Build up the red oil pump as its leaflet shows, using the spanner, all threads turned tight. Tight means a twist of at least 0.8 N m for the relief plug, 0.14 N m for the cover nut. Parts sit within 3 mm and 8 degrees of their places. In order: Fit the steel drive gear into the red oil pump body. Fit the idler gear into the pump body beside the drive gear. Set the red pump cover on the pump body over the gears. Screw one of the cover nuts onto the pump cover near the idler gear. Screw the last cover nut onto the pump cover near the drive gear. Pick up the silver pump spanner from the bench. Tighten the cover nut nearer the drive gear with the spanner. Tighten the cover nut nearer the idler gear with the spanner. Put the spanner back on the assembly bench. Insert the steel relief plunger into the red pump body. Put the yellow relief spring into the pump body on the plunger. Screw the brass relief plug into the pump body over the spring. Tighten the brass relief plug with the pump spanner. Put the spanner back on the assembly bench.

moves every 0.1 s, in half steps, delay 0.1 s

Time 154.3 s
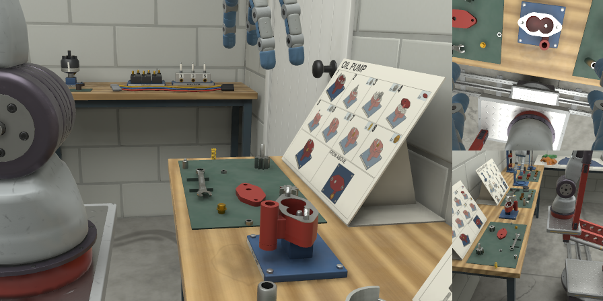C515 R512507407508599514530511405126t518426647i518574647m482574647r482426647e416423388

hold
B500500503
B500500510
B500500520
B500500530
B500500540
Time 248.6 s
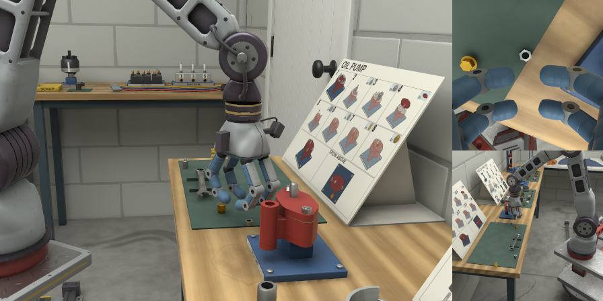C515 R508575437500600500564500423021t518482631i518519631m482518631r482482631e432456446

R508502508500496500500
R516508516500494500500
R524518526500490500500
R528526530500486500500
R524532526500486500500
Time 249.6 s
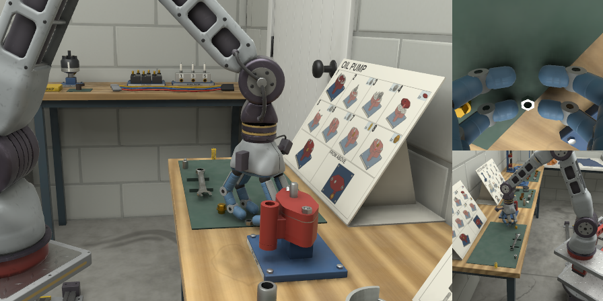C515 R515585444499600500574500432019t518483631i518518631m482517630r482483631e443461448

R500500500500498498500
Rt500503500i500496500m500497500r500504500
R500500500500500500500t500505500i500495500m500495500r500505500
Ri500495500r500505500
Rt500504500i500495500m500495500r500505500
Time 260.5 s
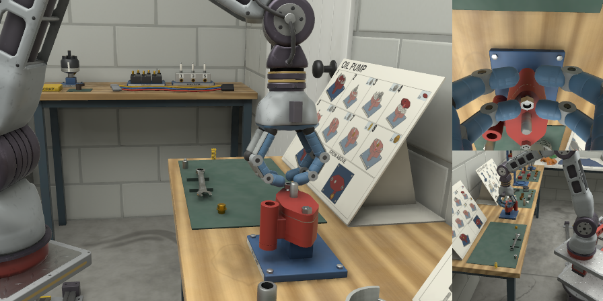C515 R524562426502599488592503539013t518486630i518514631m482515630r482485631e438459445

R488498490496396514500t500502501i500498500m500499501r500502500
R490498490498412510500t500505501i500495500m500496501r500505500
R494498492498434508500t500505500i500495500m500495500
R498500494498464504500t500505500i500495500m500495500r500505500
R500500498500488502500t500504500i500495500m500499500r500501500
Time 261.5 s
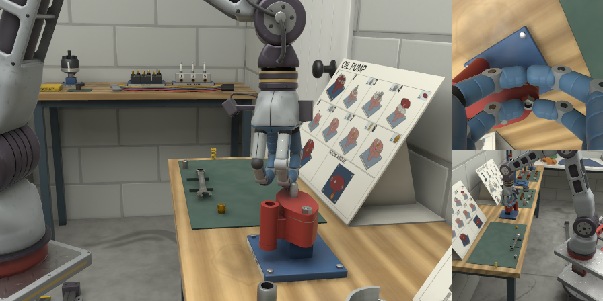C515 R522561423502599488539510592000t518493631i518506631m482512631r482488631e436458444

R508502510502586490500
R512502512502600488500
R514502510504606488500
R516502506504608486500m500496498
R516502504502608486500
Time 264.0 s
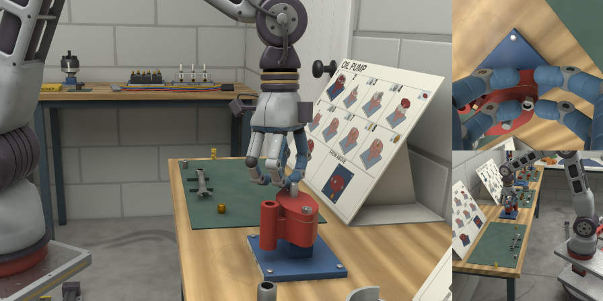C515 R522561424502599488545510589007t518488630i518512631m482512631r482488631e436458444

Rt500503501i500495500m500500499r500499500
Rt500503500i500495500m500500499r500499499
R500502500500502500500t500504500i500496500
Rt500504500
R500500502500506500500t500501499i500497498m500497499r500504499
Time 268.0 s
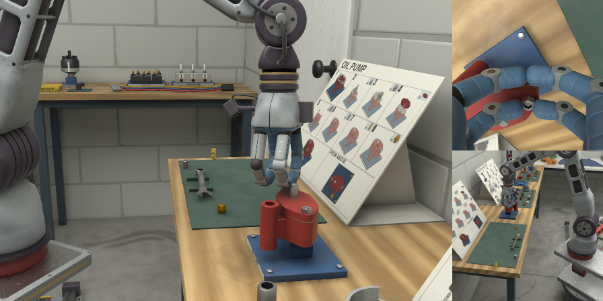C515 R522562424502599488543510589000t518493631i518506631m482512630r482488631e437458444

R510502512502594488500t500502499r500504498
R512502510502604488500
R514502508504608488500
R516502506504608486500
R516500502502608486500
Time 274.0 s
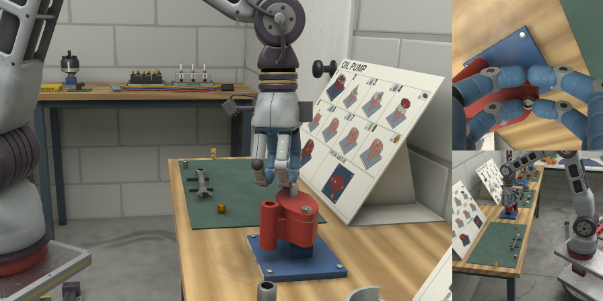C515 R522562423502599488535510593000t519493631i518507631m482512631r482488631e436458444

R502500504500516498500t500500498i500497497m500494498r500506497
R504500508500546496500m500495498r500505498
R506502510502574492500t500503498i500495497m500492497r500509496
R510502510502594488500t500501499i500497499m500495498r500507497
R512502510504604488500i500499499m500496498r500506497
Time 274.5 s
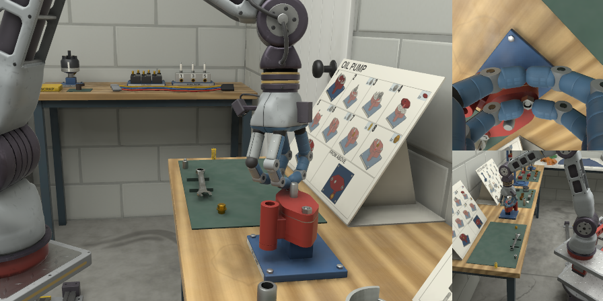C515 R523562425502599488569508572000t519493630i518506629m482512631r482488631e437458445

R514502508504606488500r500506498
R516502506502608486500t500501500
R518502502502608486500
R516502498504608486500
R516502496504608486500
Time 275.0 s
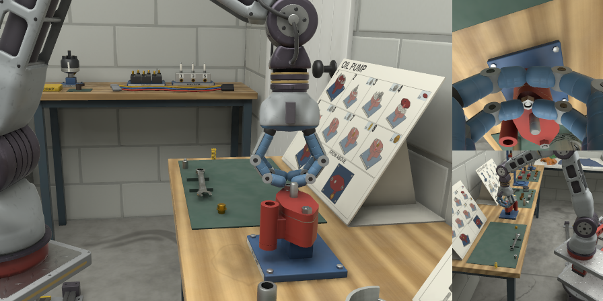C515 R527562426502599488598496480000t519493630i518506629m482512631r482488631e440460445

R514500494502596488500r500505498
R512500492502578490500
R508502494502550494500t500500499i500499500r500504498
Rt500497500i500503500m500498498r500501499
R500502502500488500500t500494500i500507501m500501499r500498499
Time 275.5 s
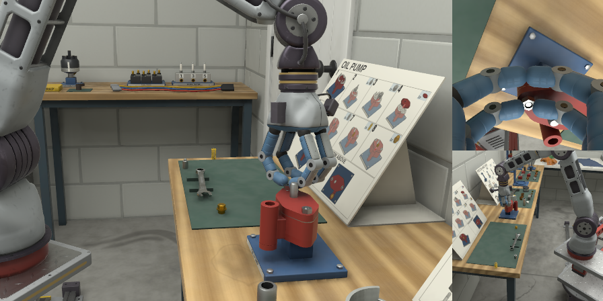C515 R530562425501599488562490422000t519492630i518507630m482512631r482488631e443461444

R496502504498456504500t500494501i500508501m500502500r500497500
R492502506498428508500m500503500
R488500506498408512500m500502500
R484500506498396512500
R482502504498392512500
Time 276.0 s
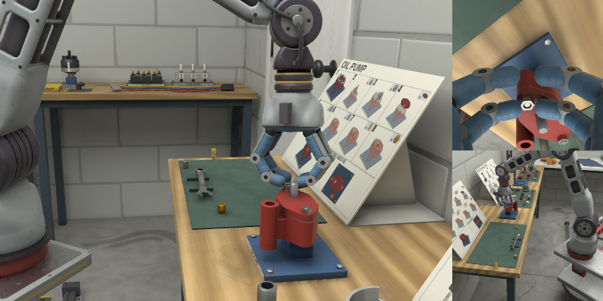C515 R528562426502599488595495469012t519486631i518514631m482515631r482486631e441460445

R484500500496392514500
R484500496496392514500
R486500492498392514500
R486498488498394514500
R490498488498404512500t500504500i500496500m500496500r500503500
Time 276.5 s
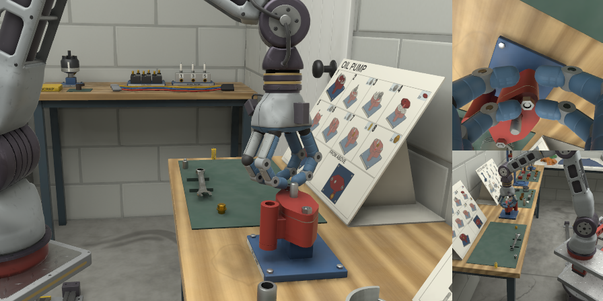C515 R523562425502599488576506564013t519486631i518514631m482515631r482486631e438459445

R492498490498422510500t500506500i500495500m500495500r500505500
R496500494498448506500i500495500m500495500
Rt500504500i500495500m500500499r500505500
Rt500503500i500495500m500501500r500500499
Rt500504500i500495500r500500499
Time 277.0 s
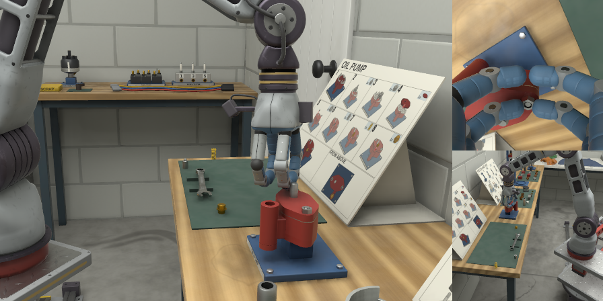C515 R522562423502599488536511593000t519493631i518508631m482512631r482489631e436458444

Rt500499499i500499499m500498499r500503498
R500500500500502500500t500501498i500497497m500495498r500506497
R502500502500518498500t500500498i500498497m500496498r500505498
R504500506502544494500t500502499i500497498m500495498r500506498
R508502510502570492500t500501499i500498499
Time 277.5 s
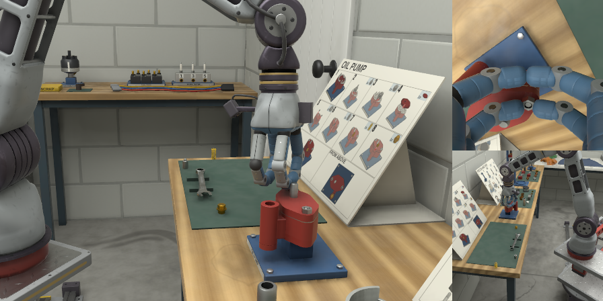C515 R522562424502599488545510589000t519493630i518506630m482512630r482488631e437458444

R510502512502590490500m500496499r500505498
R514502510502602488500
R516502508504608486500
R516502504504608486500i500499499m500497498
R516502502502608488500
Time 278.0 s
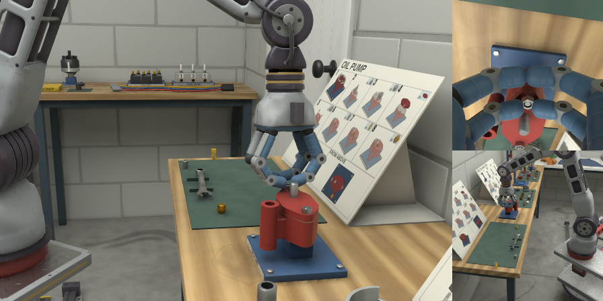C515 R525562426502599488598500520000t519493629i518506630m482512631r482488631e439459445

R516502498502608488500
R516500496502606486500
R514500494502596486500
R512500492502578490500
R508500494502552494500t500499500i500499500m500497498r500504498
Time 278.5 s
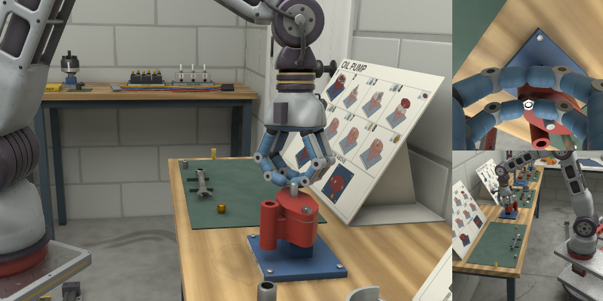C515 R529562425501599488569490428000t519493629i518506629m482512631r482489631e443461444

Rt500497501i500503501m500499499r500501499
R500502502500486500500t500494501i500507501m500501500r500498500
R496502504500454504500t500494501i500508501m500502500r500497500
R490502506498428508500m500503500r500497500
R486500506498408512500m500502500
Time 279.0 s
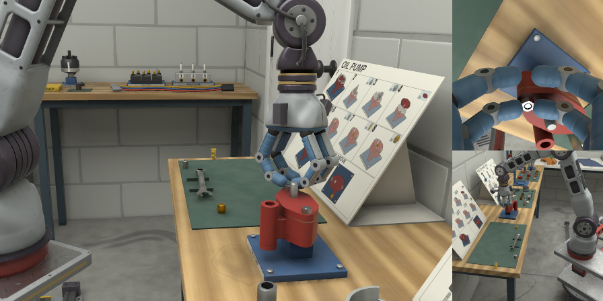C515 R529562425502599488582492444011t519486631i518513631m482514631r482486631e442460444

R484500506498396514500
R484502504498392512500
R484500500498392512500
R484500496496394514500
R486500492496394514500
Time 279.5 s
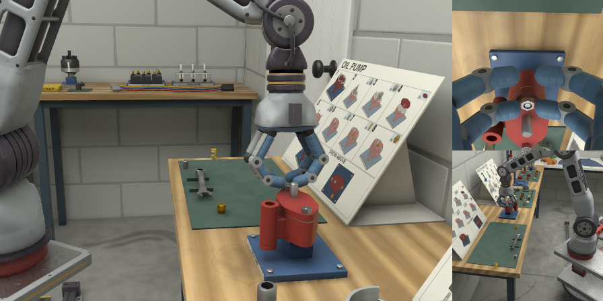C515 R525562426502599488596502529013t519486631i518515631m482515631r482485630e439459445

R488500490498392512500
R490498488498402512500t500504500i500496500m500496500r500503500
R492498490498422510500t500506500i500495500m500495500r500505500
R496498494498448506500i500495500m500495500
R498500496500476502500t500504500i500495500m500499500r500505500
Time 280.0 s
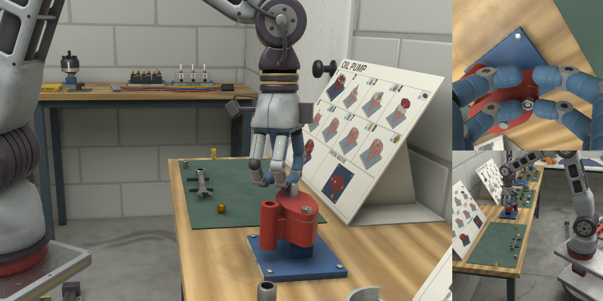C515 R522562423502599488538510592004t519491631i518511631m482512631r482488631e436458444

Rt500503500i500495500r500500499
Rt500503500i500495500m500500499r500500499
Rt500499500i500499500m500498499r500502499
Rt500501499i500497498m500495498r500505498
R500500502500506500500t500500498m500496498
R502500506500530498500t500503497i500495496m500493496r500508496
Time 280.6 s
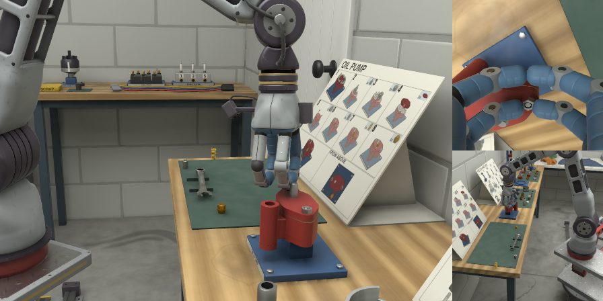C515 R522562423502599488535510593000t519492631i518507631m482512631r482488631e436458444

R506502508500560494500t500501499i500498498m500495498r500506498
R508502510502584490500i500499499m500496498r500505498
R512502512502600488500
R514502510502606486500
R516502506504608486500
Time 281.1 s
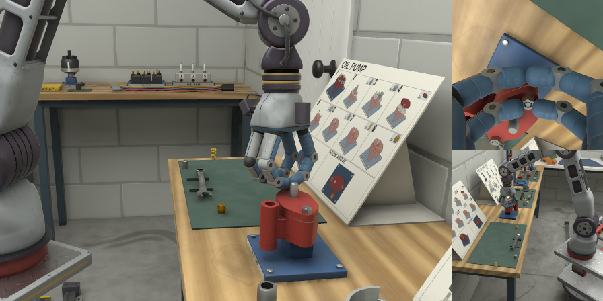C515 R524562426501599488587505548000t519493630i518506630m482511631r482488631e438459445

R516502502504608486500
R518502500502608488500
R516500496502606488500
R516500494502604486500
R512500494502588488500
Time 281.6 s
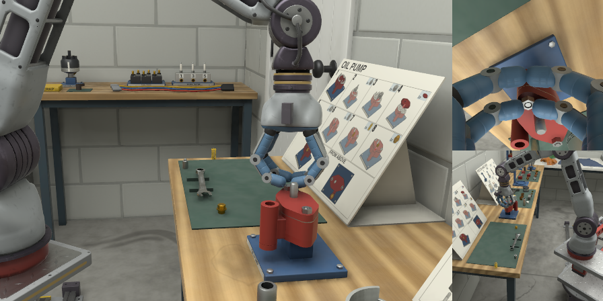C515 R528562426501599488588493453000t519493630i518506630m482512631r482488631e442460444

R508500494502566492500
R506500496502534494500t500499500i500501500m500497499r500503499
R502502500500504498500t500495500i500505500m500500499r500499499
R498502502500470504500t500493501i500508501m500502500r500497500
R494502506498442508500
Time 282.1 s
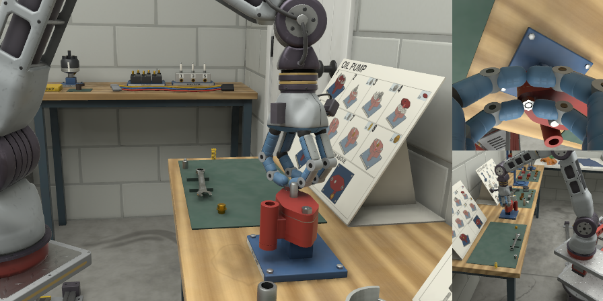C515 R530562425502599488565490425002t519490630i518508630m482512631r482488630e443461444

R488500506498418510500m500502500
R486500506498400510500
R484502504498394512500
R484502502498392514500
R484500498498392514500
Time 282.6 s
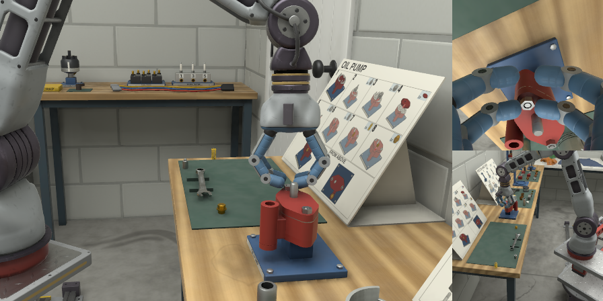C515 R527562426502599488599497489013t519486631i518514631m482514631r482486631e440460445

R484498494498394512500
R486498492496394512500
R488500490496396512500t500503500i500498500m500498500r500502500
R492500490498410512500t500506500i500495500m500495500r500505500
R494498490498432510500i500495500m500495500
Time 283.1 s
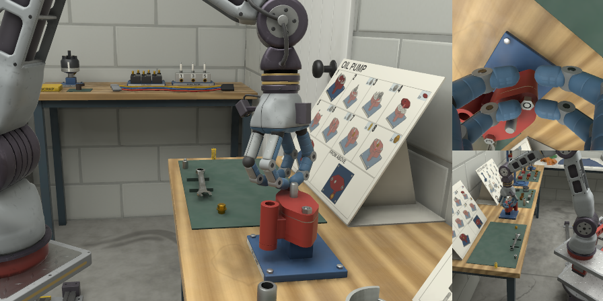C515 R522562424502599488556509582011t519487631i518514631m482514631r482486631e437458444

R498500494498464504500t500505500i500495500m500495500r500502500
Rt500504500i500495500m500500499r500500499
Rt500504500i500495500m500500499
R500502500500502500500t500499499i500499499m500497498r500503498
R500500500t500500498i500497497m500494498r500506498
